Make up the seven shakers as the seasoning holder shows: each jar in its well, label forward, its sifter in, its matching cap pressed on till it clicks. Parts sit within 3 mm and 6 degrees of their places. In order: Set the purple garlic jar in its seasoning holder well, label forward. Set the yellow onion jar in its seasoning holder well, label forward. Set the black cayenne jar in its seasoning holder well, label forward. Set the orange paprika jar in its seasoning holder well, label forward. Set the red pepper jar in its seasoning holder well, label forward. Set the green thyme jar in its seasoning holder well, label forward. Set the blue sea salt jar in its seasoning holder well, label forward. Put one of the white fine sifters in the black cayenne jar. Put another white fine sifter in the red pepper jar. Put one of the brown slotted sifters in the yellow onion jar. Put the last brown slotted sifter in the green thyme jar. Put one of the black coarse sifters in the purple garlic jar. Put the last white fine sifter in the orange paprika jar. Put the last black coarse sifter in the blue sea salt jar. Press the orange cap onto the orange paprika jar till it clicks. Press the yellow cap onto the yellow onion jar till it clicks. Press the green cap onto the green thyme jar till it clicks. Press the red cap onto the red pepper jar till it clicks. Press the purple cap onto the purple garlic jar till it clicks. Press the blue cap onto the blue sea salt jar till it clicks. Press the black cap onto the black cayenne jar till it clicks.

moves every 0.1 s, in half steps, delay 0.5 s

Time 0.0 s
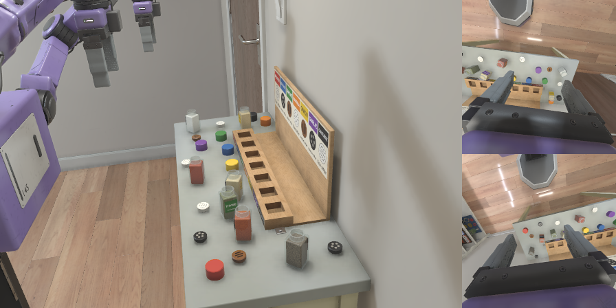C528 R435557449501600500493500600094e406534377 L436570563500600500492500600094e366557579

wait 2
R506500500500502498500
R514502499501504492500
R524502498503508488500
R534502498505512482500
R546500497506516475500
R556498498508518469500e495500488
R566494499510520465500e493500486
R572490501513522461500e495502484
R580484502519524459500e497506482
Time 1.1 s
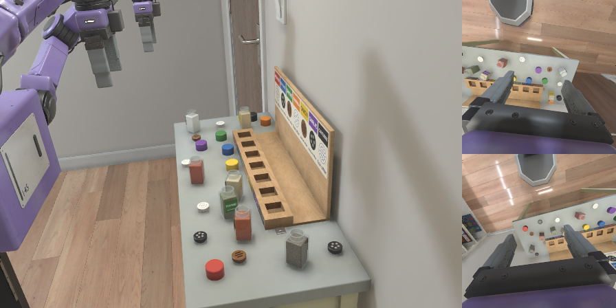C528 R438557449504600501495500600094e406534377 L436570563500600500492500600094e366557579

R584476504525524454500e496506478
R587464508531524450500e496506476
R587454512536522447500e496508474
R583444516542520447500e496510472
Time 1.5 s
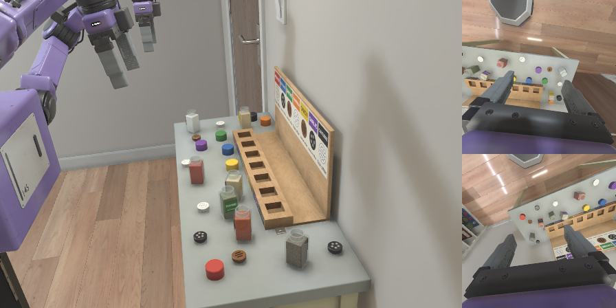C528 R447557449522597504505495600094e406534375 L436570563500600500492500600094e366557579

R576434521548516446500e496510470
R566422525554510448500e496510468
R552414532559502450500e496512466
R535408536565494451500e494514466
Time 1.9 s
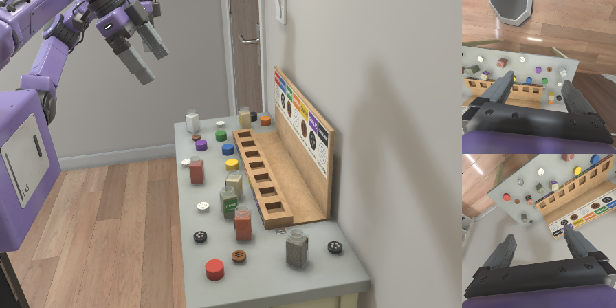C528 R463553450549586511517478596094e405535371 L436570563500600500492500600094e366557579

R515404541567484455500e493516464
R491404547567474461500e491516465
R467408550566464467500e493518464
R446418552562452474500e491520465
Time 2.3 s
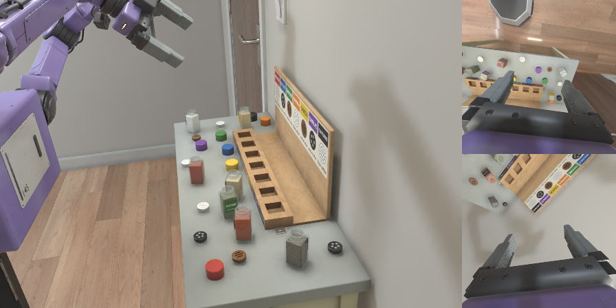C528 R477541453576560526514446583094e405537366 L436570563500600500492500600094e366557579

R425430549557442478500e493520464
R409446545547436481500e493522464
R398466537533432482500e496522466
R396494529515430481500e498524470
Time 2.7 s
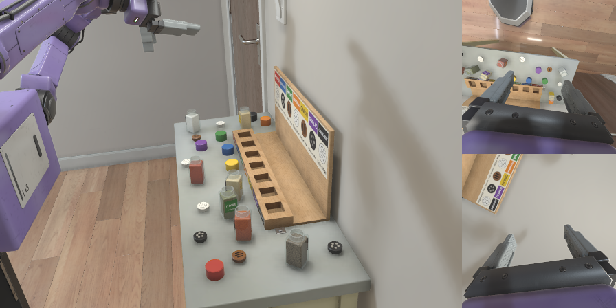C528 R481524461584522549490417555094e403539361 L436570563500600500492500600094e366557579

R395524521499430482500e500526472
R399558513483432483500e500526474
R404590503469434486500e500524476
R411618490457440491500e500524476
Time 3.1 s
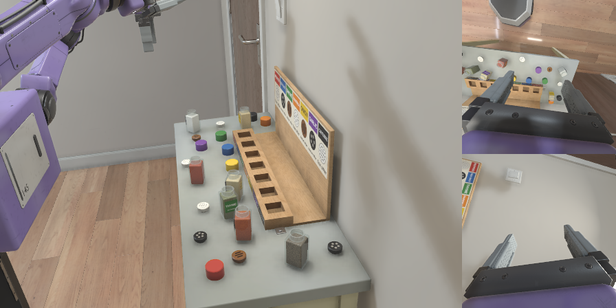C528 R469511470564488576465407515094e402543354 L436570563500600500492500600094e366557579

R420642476448446496500e500524478
R433660461438454498500e498524478
R450670443430462499500e499522482
R467674428424470501500e499520484
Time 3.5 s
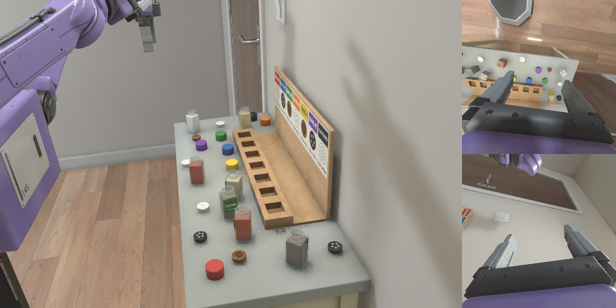C528 R450514474525480595454412494094e401547349 L436570563500600500492500600094e366557579

R484672413420480502500e499520484
R497664400420488500500e499518486
R508652389420496498500e499518486
R518636382421502495500e497516488
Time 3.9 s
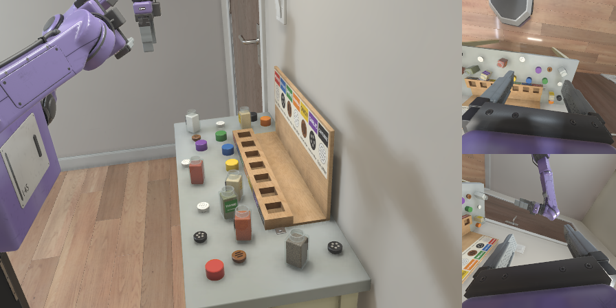C528 R435537471491510599451413504094e401552344 L436570563500600500492500600094e366557579

R528622380425506493500e497514490
R534604381429510491500e497514490
R536586385435512489500e499512492
R536570391441514488500e499512492
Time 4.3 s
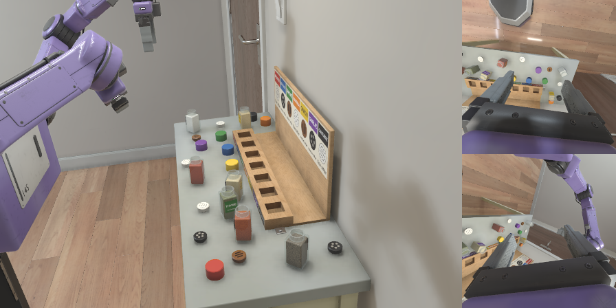C528 R431568456478553582449422537094e401556341 L436570563500600500492500600094e366557579

R535554399447514488500e497510492
R534542409453514487500e498508494
R531532422461512487500e498506494
R525524434467510488500e498504496
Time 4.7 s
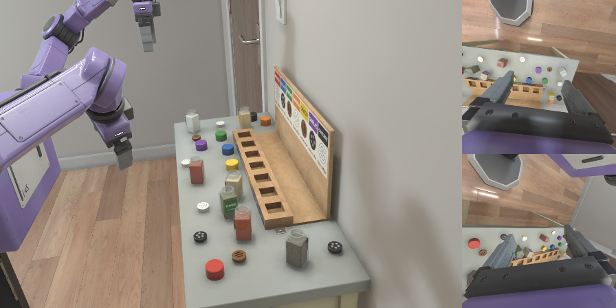C528 R435591435482585550449449569094e400559338 L436570563500600500492500600094e366557579

R520516446473508490500e500504498
R515510461479506493500e500504498
R510504475488504495500
hold
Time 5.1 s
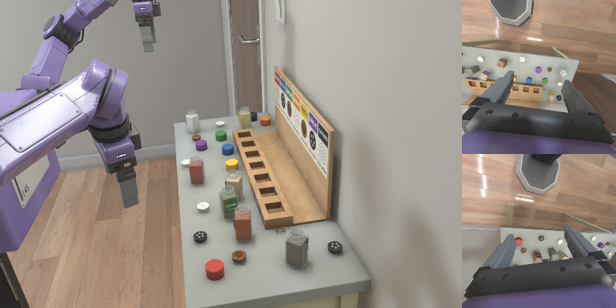C528 R441602416492598520453479586094e399562336 L436570563500600500492500600094e366557579

hold
R500500500
hold
hold
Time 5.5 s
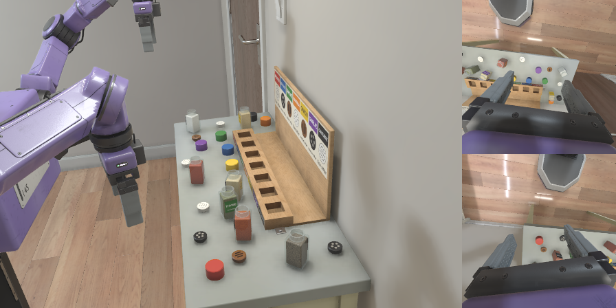C528 R445606405499600503458497591094e399563336 L436570563500600500492500600094e366557579

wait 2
L504504502504504500500
L508508503508506499500
L512514505512510499500
L517516507514514497500
L523520508518518497500e504498498
L529524510520522497500e506496498
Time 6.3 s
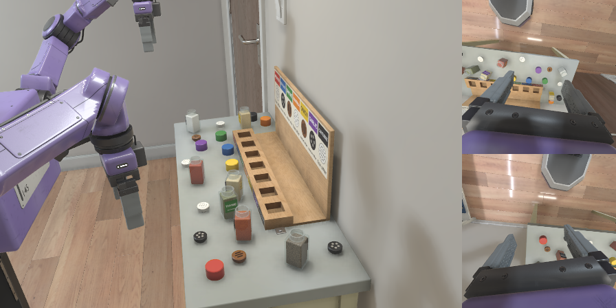C528 R446606404500600500458500591094e399563336 L436570563500600500492500600094e366557579

L535528508524526494500e508494495
L540530505524530494500e510500499
L548532501526534492500e512500497
L554536496527538490500e514500497
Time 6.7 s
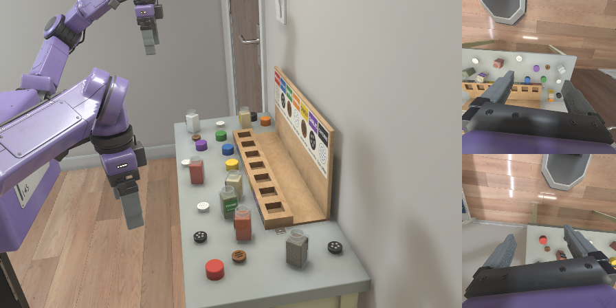C528 R446606404500600500458500591094e399563336 L438572564501600506498494600094e367558579

L561540488527542488500e514500497
L567542477525548488500e516500497
L572546465523552486500e516502499
L575550451521558484500e520504499
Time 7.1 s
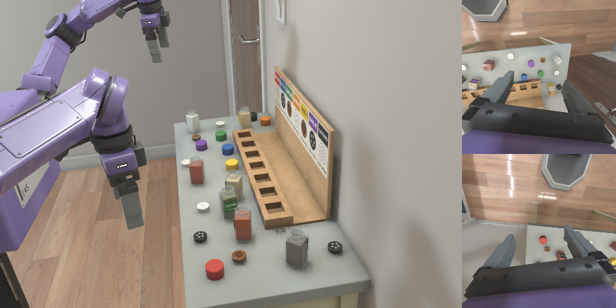C528 R446606404500600500458500591094e399563336 L444577565506598520513480597094e368557579

L576554437519562483500e518504499
L573554425517568483500e516506499
L568552419515576481500e510510503
L564542417515586479500e503516510
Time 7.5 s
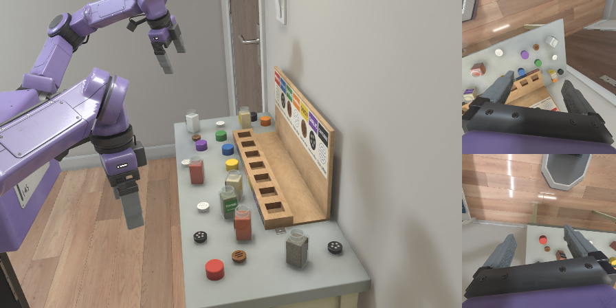C528 R446606404500600500458500591094e399563336 L455584563518593533536463586094e371557578

L559528420518594477500e493522515
L553512422524600470500e485528519
L545498421530604464500e479532521
L534484415533606456500e476534524
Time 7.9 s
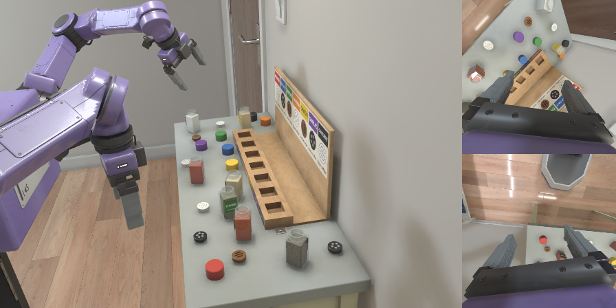C528 R446606404500600500458500591094e399563336 L469593553540585533560448561094e375557577

L521476406536604447500e475534522
L507466399536600439500e475536522
L489458395535594431500e477538520
L472446394533590424500e477540520
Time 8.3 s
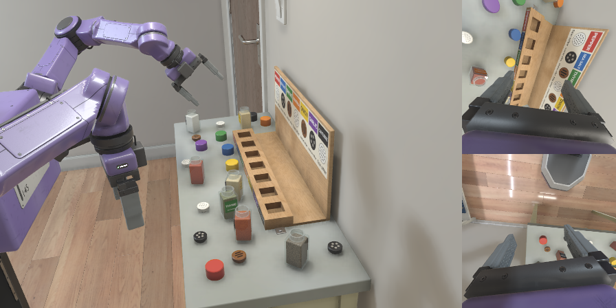C528 R446606404500600500458500591094e399563336 L480600538564575513574434515094e375560579

L455438395532582416500e479540518
L441424400529574406500e483536515
L427408405529568396500e487528511
L415396410532564389500e496516504
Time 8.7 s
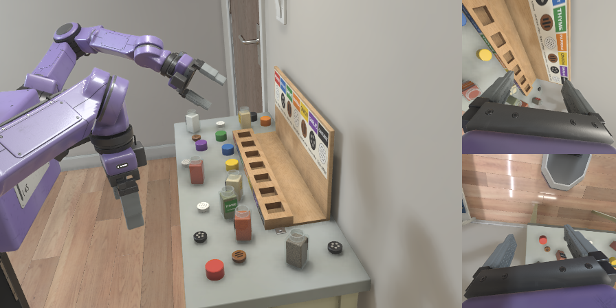C528 R446606404500600500458500591094e399563336 L485596521582553478541419458094e372565582

L402396413536564383500e504502500
L383414410542566381500e512490495
L366448413548570384500e516484493
L358486426554574390500e519482491
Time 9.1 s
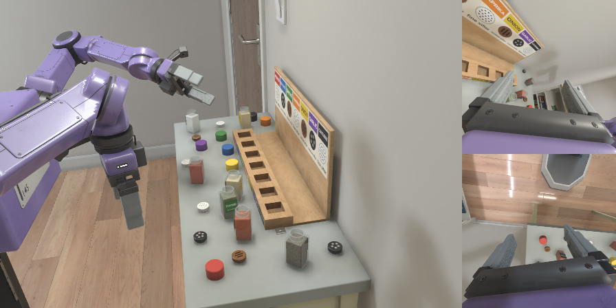C528 R446606404500600500458500591094e399563336 L478585502579519442471428437094e368571585

L360528446559576398500e519480491
L372564469564576405500e521478488
R500500500 L389590494566574413500e521482490
L413604520569570421500e521484490
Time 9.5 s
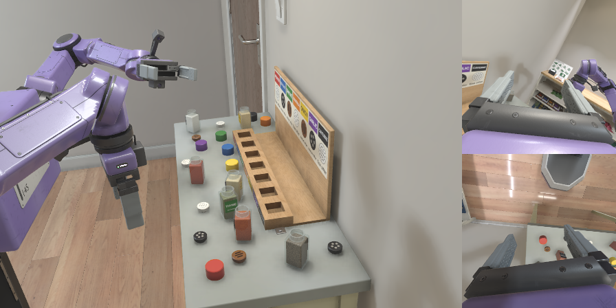C528 R446606404500600500458500591094e399563336 L461568486550488415414485451094e368572586

L439610544569564429500e519486491
L464608563570560435500e519484489
L485600577570554441500e519484489
L506588588568550445500e519486489
